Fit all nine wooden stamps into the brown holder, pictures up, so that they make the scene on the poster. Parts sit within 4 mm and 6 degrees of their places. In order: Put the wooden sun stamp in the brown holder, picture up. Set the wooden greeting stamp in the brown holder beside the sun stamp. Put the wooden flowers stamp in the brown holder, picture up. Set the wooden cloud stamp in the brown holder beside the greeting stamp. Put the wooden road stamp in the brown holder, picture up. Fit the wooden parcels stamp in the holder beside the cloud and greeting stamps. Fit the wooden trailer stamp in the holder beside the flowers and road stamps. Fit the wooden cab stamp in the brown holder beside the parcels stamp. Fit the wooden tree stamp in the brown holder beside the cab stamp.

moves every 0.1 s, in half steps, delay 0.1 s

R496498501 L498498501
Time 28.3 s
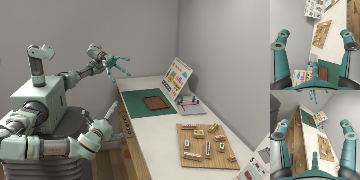C523 R472636483523513596596483479142t500418647i571541647m429541647e392611406 L482619591575537446434543438142t500582647i571459647m429459647e431639678

B501500502
B502499508
B505499516
B507498525
B510498533
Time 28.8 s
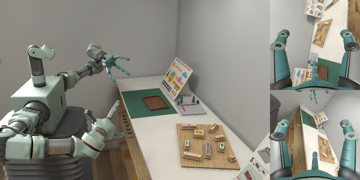C523 R475635485520513597597483482142t500418647i571541647m429541647e396611407 L482619594577537448436543436142t500582647i571459647m429459647e429639679

B512497541
R498496501 B514497548
B516496555
B518496561
B520495567
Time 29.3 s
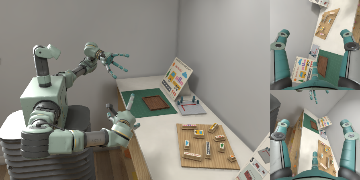C523 R491635502504513599599483499142t500418647i571541647m429541647e425611411 L479619610585537462448543426142t500582647i571459647m429459647e415639685

B521495572
B522495576
B523496580
B524495583
B525495585
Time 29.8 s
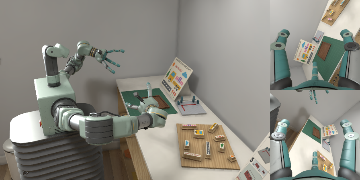C523 R511635534477513596595483526142t500418647i571541647m429541647e470611428 L470619635592537486470543415142t500582647i571459647m429459647e388639690

B526495586
B526495586
B525495585
B524495584
B524495582
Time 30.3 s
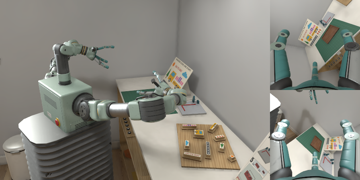C523 R521636576448513584583483554142t500418647i571541647m429541647e515611462 L451619659591537515498543410142t500582647i571459647m429459647e356639686

B523495579
B522495575
B521496571
B519496565
B517496559
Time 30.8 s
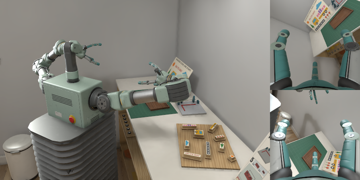C523 R519636614427513567565483574142t500418647i571541647m429541647e545611503 L429619675584537540523543412142t500582647i571459647m429459647e330639674

B515496553
B514497546
B511497538
B509498530
B506498523
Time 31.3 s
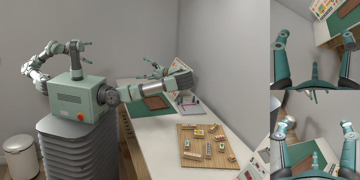C523 R512636637416514553551483584142t500418647i571541647m429541647e558611534 L413619681576537554537543418142t500582647i571459647m429459647e315639662

B504499514
hold
hold
hold
hold
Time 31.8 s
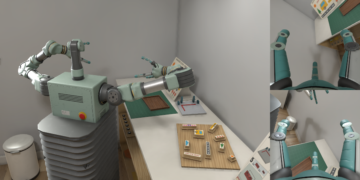C523 R510635641415513550548483586142t500418647i571541647m429541647e560611542 L410619682574537556540543419142t500582647i571459647m429459647e311639659

hold
R497500490501496496500t500504500i497498500m503498500
R496500478502488491500t500512500i490494500m510494500
R492502459505478482500i490494500m510494500
R492506440505468474500t500509499i491495499m509495499
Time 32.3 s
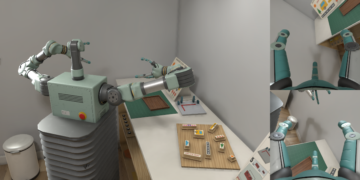C523 R510636640414515549546482587136t500424647i566538647m434538647e560611542 L410619682574537556540543419142t500582647i571459647m429459647e311639659

R494512418504458465500t500506500i491495500m509495500
R501516399502450460500t500505500i490495500m510495500
R510522388499446454500t500506500i490494500m510494500
R521528383495446449500t500507500i490494500m510494500
R530534384492450446500t500508500i490494500m510494500
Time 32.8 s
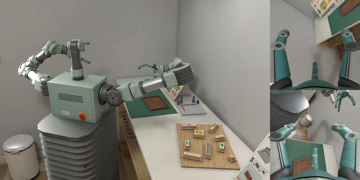C523 R510640620410538520509472596101t500438647i549528647m451528647e558606539 L410619682574537556540543419142t500582647i571459647m429459647e311639659

R537540388491452444500t500508500i490494500m510494500e478462482
R545546392491454442500t500508500i490494500m510494500
R553552398491454442500t500508500i490494500m510494500
R563554406490454440500t500509500i489494500m511494500
R572556412490454440500t500511500i495497500m505497500
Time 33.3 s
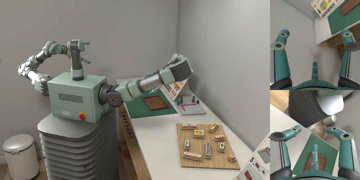C523 R520650598430571490468482593069t500450647i534520647m466519647e553599534 L410619682574537556540543419142t500582647i571459647m429459647e312639659

R580554418490454440500t500512500i495497500m505497500
R585552422490454440500t500512500i497498500m503498500
R593548428491454442500t500503499i494497498m506497498
R599544433489454443500t500513496i481489493m519489493
R604540437488452445500t500504499i496498499m504498499
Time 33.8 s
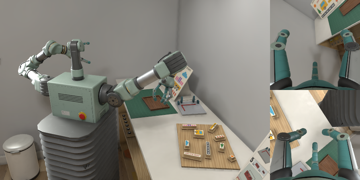C523 R538663581472591468438508578046t500465646i525515646m475514646e546589533 L410619682574537556540543419142t500582647i571459647m429459647e312639659

R607536440488452445500t500512497i489494496m511494496
R610530444486452448500t500498502i510506503m490506503
R613526445484452448500
R614520447481452449500
R612518448479454452500
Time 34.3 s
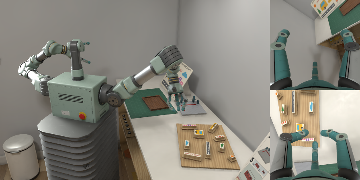C523 R562670568519589458425541552041t500470646i524514646m476514646e541582533 L410619682574537556540543419142t500582647i571459647m429459647e312639659

R602512450478458456500
R587510457480462462500
R569506465483470470500
R550504472487476477500
R534500481491484484500
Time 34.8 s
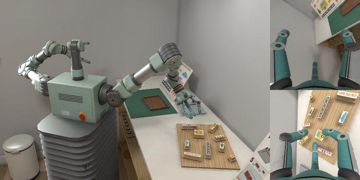C523 R583672559553572456429567523045t500470646i527516646m473516646e540580536 L410619682574537556540543419142t500582647i571459647m429459647e312639659

R521500487495488491500
R510498493
hold
R499498498499500498500
hold
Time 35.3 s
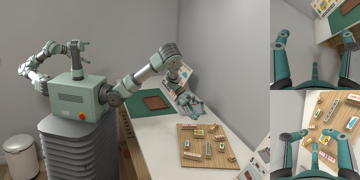C523 R587672557560568458431571516045t500470646i527516646m473516646e540580536 L410619682574537556540543419142t500582647i571459647m429459647e312639659

hold
R499498498500500500500
R502498493
R509500487504500499500
R520504477510502499500
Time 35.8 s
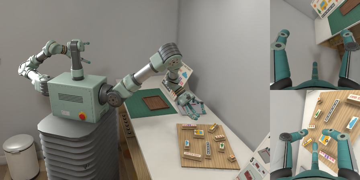C523 R587672557560567457432571516045t500470646i527516646m473516646e540580537 L410619682574537556540543419142t500582647i571459647m429459647e312639659

R532508467516504499500
R546512453526506496500
R557516439536508495500
R563522425544510499500
R569526410546514507500
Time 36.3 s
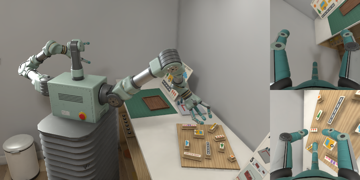C523 R595675549560572467434569530045t500470646i527516646m473516646e539584524 L410619682574537556540543419142t500582647i571459647m429459647e312639659

R569530398544516516500
R570534393540516523500
R566534392536518529500
R560532394531518533500
R555530398526520536500
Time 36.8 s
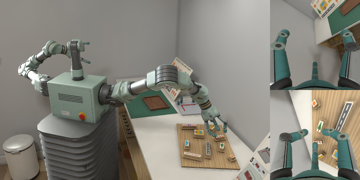C523 R609683529546587484431546556045t500470646i527516646m473516646e533594503 L410619682574537556540543419142t500582647i571459647m429459647e312639659

R550528401522520539500
R545526407520520540500
R538524418518520540500
R530526434515518537500
R522530454514516533500
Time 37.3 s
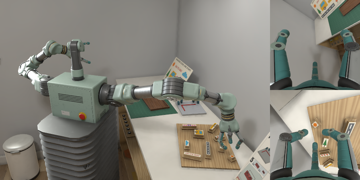C523 R618690509517598494432517571045t500470646i527516646m473516646e541608501 L410619682574537556540543419142t500582647i571459647m429459647e312639659

R512532471510512526500
R506532484508510519500
R502528491504506513500
R500522494
R499514498
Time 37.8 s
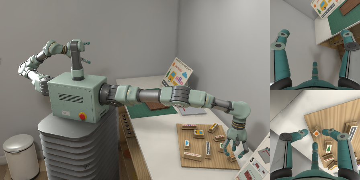C523 R620697505500600500436500577045t500470646i527516646m473516646e551621509 L410619682574537556540543419142t500582647i571459647m429459647e312639659

hold
hold
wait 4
R495494497
hold
hold
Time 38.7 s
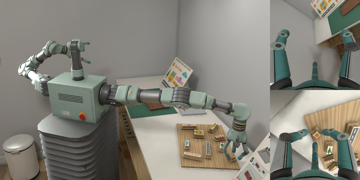C523 R620699505499600500436500577045t500470646i527516646m473516646e552623511 L410619682574537556540543419142t500582647i571459647m429459647e312639659

hold
hold
R498496501500504500500
R496496501500510500500
R494496502501520498500
R492496502501526498500
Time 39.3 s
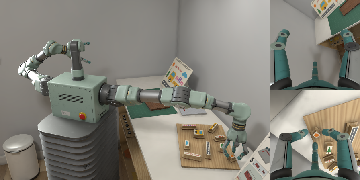C523 R620698505499600500438500578045t500470646i527516646m473516646e552623510 L410619682574537556540543419142t500582647i571459647m429459647e312639659

R492494502502528499500
R493496504500524500500
R495496504500518500500
R496496501500512500500
R496496499
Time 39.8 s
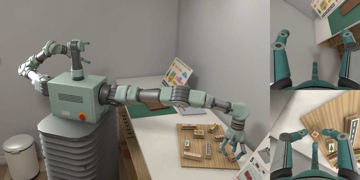C523 R619698506500600500452500588045t500470646i527516646m473516646e551621509 L410619682574537556540543419142t500582647i571459647m429459647e312639659

hold
hold
hold
R498506501t500504500i497498500m503498500
R498516501t500512500i490494500m509494500
R498522501t500512500m510494500
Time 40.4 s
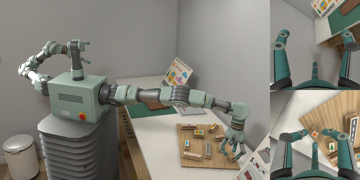C523 R619698506500600500454500589044t500470646i526515646m474515646e551621509 L410619682574537556540543419142t500582647i571459647m429459647e312639659

R498520501t500505500i491495500m509495500
R498512499t500504500i496498500m504498500
Rt500502500i499499500
Rt500503499i498499499m502499499
Rt500503498i496498498m504498498
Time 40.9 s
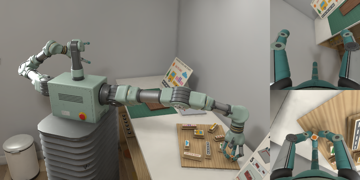C523 R619702506500600500454500589021t500482647i517510647m483510647e551623509 L410619682574537556540543419142t500582647i571459647m429459647e312639659

R499490498t500503499
R499482498
R498466499
R498456499
R498456501
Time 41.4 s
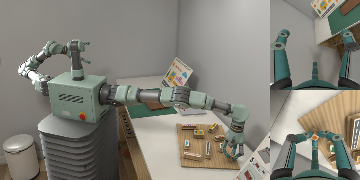C523 R619700506500600500454500589019t500483646i516509646m484509646e551622510 L410619682574537556540543419142t500582647i571459647m429459647e312639659

R498466501
R498478499
hold
R498494499
hold
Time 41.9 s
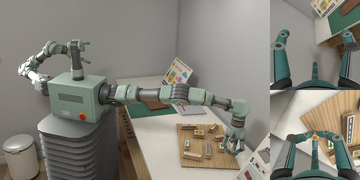C523 R619694506500600500454500589019t500483646i516509646m484509646e551619510 L410619682574537556540543419142t500582647i571459647m429459647e312639659

hold
R498492499501496498500
R496486499504490493500
R495476504507480483500e466478458
R494466508513470473500i496499499m504500499e450472438
R492454523516462462500e430470421
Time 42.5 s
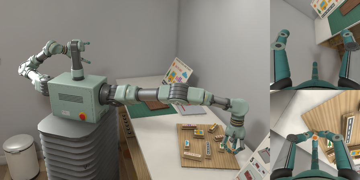C523 R619692506505600503448500586019t500483646i516509646m484509646e548617507 L410619682574537556540543419142t500582647i571459647m429459647e312639659

R491448538519454452500
R490448564520452448500i496500499
R490452584519450446500
R488460604517450447500
R485468617516450449500t500501500
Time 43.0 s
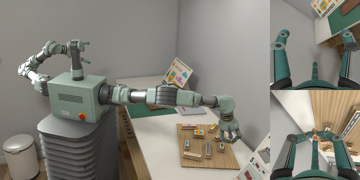C523 R619683518534592521425513565019t500484646i516510647m484510646e533613491 L410619682574537556540543419142t500582647i571459647m429459647e312639659

R482474629517452451500
R478476636516452456500e486540475
R474480642514452458500i496499498e500542485
R469484645512452463500e511540497
R465486646510454466500e521532506
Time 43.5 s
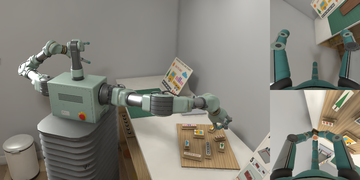C523 R616677546550574545415534539019t500484646i516510646m484510646e527618484 L410619682574537556540543419142t500582647i571459647m429459647e312639659

R459488648509454468500e530528516
R455490647506454473500e540520528
R449490649503454476500e546516536
R446492648499454482500e557510552
R444492648495456483500e562510561
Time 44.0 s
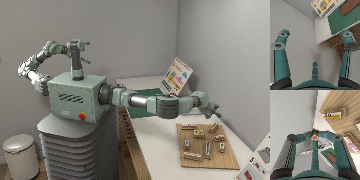C523 R607676578546561564415551512019t500484646i516510646m484510646e534623488 L410619682574537556540543419142t500582647i571459647m429459647e312639659

R442492647493456485500
R438492646492454486500i497499499
R434492643492454486500
R432492642492454486500
R431494640488454487500i496499499
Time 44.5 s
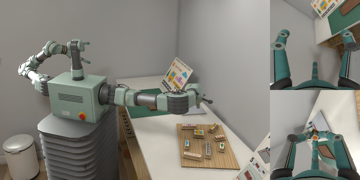C523 R595675609530561573422560482019t500484646i516510646m484510646e547626501 L410619682574537556540543419142t500582647i571459647m429459647e312639659

R431492638484456488500
R431494632478456490500
R430494628476456489500
R430496621474458489500
R429498618472458490500
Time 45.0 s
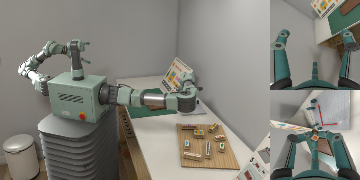C523 R581674637512570571438560450019t500484646i516510646m484510646e560635523 L410619682574537556540543419142t500582647i571459647m429459647e312639659

R430500615469458488500e528562669
R428500614467458487500
R423502613464456486500
R420506610464454484500
R417510606461452482500
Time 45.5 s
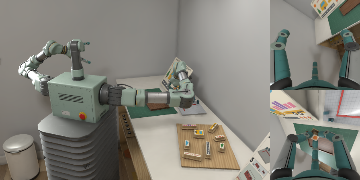C523 R566676661499584554462550422019t500484646i516510646m484510646e566646558 L410619682574537556540543419142t500582647i571459647m429459647e312639659

R418514602459450483500
R421518597457450482500
R423524592457448482500
R429532584457448482500
R437538573459448483500
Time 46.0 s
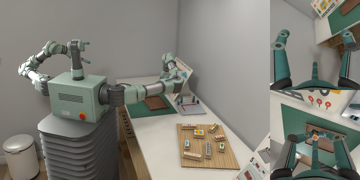C523 R550681682495597525499525403019t500484646i516510646m484510646e557641594 L410619682574537556540543419142t500582647i571459647m429459647e311639659

R448544557462454484500
R463548543469462488500
R476552526481476491500
R487554512
R492546502498496499500
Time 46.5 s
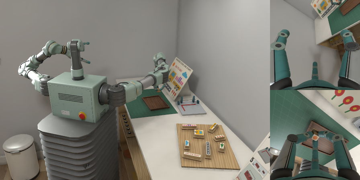C523 R541691692500600501528501404019t500484646i516510646m484510646e539636620 L410619682574537556540542419142t500582647i571459647m429459647e311639659

R498532499500498500500
R499516498
R499506498
hold
hold
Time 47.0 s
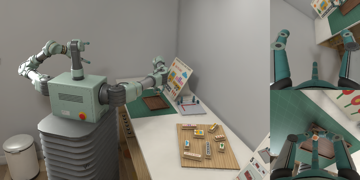C523 R541697692500600500529500404019t500484646i516510646m484510646e538640621 L410619682574537556540543419142t500582647i571459647m429459647e311639659

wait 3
R501498496
R503498495
hold
R501498496
hold
hold
R495498491499500502500
R490498486
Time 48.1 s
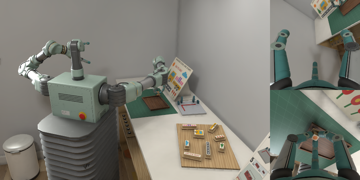C523 R541697692500600501529501404019t500484646i516510646m484510646e538640621 L410619682574537556540543419142t500582647i571459647m429459647e311639659

R490504486
R493510492
R496516495
R499518496
R499518498
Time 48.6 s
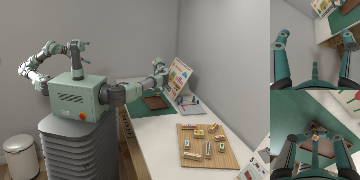C523 R539698691499600500529500404019t500484646i516510646m484510646e539641620 L410619682574537556540543419142t500582647i571459647m429459647e311639659

R501516498
R502510501
R504504505
R503502503
R499502498
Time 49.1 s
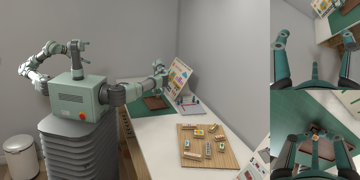C523 R540702691499600500529500404019t500484646i516510646m484510646e539643620 L410619682574537556540543419142t500582647i571459647m429459647e311639659

R499504496
R499504496
R501502498
R502502499
hold
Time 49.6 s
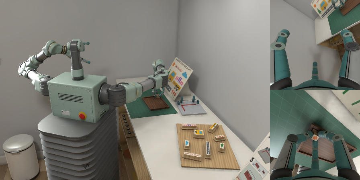C523 R540703691499600500529500404019t500484646i516510646m484510646e538643620 L410619682574537556540543419142t500582647i571459647m429459647e311639659

hold
Rm503499499
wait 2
Ri498499499m502500499
Ri500500501m500501500
Rt500498500i501501500m499501500
Rt500497500i502502500m498501500
Rt500495500i504503500m497502500
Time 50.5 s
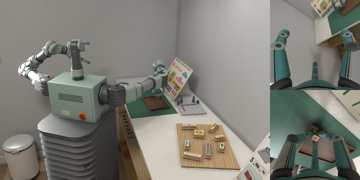C523 R540703692499600500529500404020t500484646i516510647m483510646e538644621 L410619682574537556540543419142t500582647i571459647m429459647e311639659

Rt500491500i508505500m493504500
R499496496t500488500i513507500m491505500
Ri513506500m493503500
Ri511505500
Ri502501500
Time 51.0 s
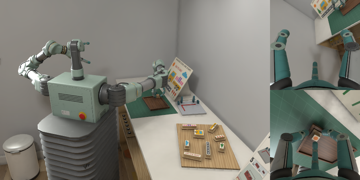C523 R540703692499600500529500404041t500472646i525515646m475515646e538644621 L410619682574537556540543419142t500582647i571459647m429459647e311639659

R499490498i497498500
R499480498i495497500
R500464494502502501500
R503450489509506503500
R510442476518512505500
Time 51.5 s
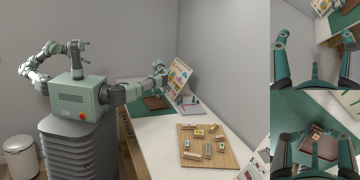C523 R540701692499600500529501404046t500469646i528516646m473515646e538642620 L410619682574537556540543419142t500582647i571459647m429459647e311639659

R516442462531520507500
R525444444541526511500
R532450428550530512500e593540357
R540452411552532512500e585550339
R545458399553534509500e573548326
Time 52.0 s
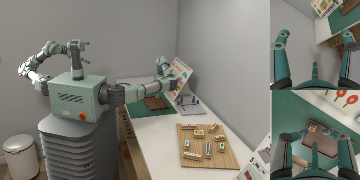C523 R543690684495597522515523404045t500469646i527515646m473515646e553643602 L410619682574537556540543419142t500582647i571459647m429459647e311639659

R553462390552534505500
R557466383549534502500
R561472377546534501500
R565478376543534497500
R569484375538534495500
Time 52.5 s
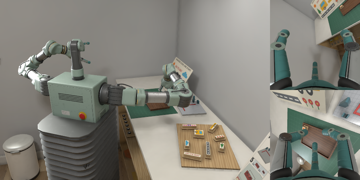C523 R555682663502583556491556418045t500469646i527515646m473515646e565650562 L410619682574537556540543419142t500582647i571459647m429459647e311639659

R571488374533534490500
R573490374528534489500
R574492371523534487500e457412356
R575496367517534488500
R576498364507536489500
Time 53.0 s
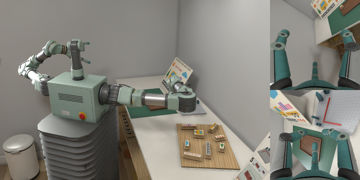C523 R571680638523566571478575437045t500469646i527515646m473515646e561635526 L410619682574537556540543419142t500582647i571459647m429459647e311639659

R575500360498536494500
R574500359489538497500
R569500356484538501500
R564500353479538506500
R556502352478538509500
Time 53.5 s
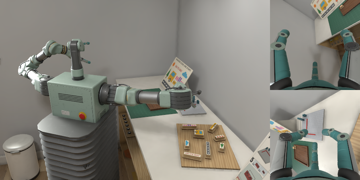C523 R587680609544566561466575444045t500469646i527515646m473515646e549622506 L410619682574537556540543419142t500582647i571459647m429459647e311639659

R546502348477538513500
R535502345476538516500
R522504343475536520500
R505506344475534522500
R489508345476534524500
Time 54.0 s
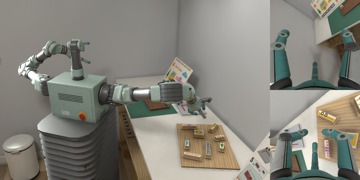C523 R596682576550578537444562445045t500469646i527515646m473515646e537609496 L410619682574537556540543419142t500582647i571459647m429459647e311639659

R473512347476534526500
R459514349480532529500
R445516352482530530500
R435518355485530532500
R429522361487530533500
